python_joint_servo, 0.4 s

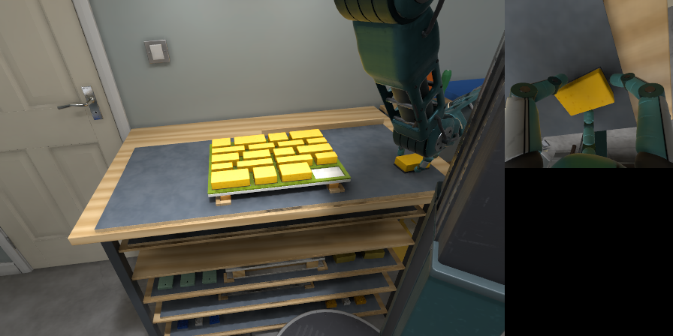R joints 118 30 69 51 -107 92, -34 -431 918, 17 0 -98, -94 29 -17, 76, tips 0 -46 153, 40 23 153, -40 23 152. Torso joints 769. Base. Camera 12 450 1404, 45 -70 -55, -86 -50 -5
arm.servo_j([2.066, 0.525, 1.211, 0.884, -1.864, 1.605])
arm.gripper.move(0.076)
arm.move_thumb(0.000, -0.046, 0.153)
arm.move_index(0.040, 0.023, 0.153)
arm.move_middle(-0.040, 0.023, 0.152)
torso.move(0.769)
base.move(0.000, 0.000, 0.000)

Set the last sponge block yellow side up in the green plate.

arm.servo_j([2.066, 0.525, 1.210, 0.883, -1.863, 1.603])
arm.gripper.move(0.054)
arm.move_thumb(0.000, -0.033, 0.153)
arm.move_index(0.028, 0.017, 0.153)
arm.move_middle(-0.030, 0.017, 0.152)
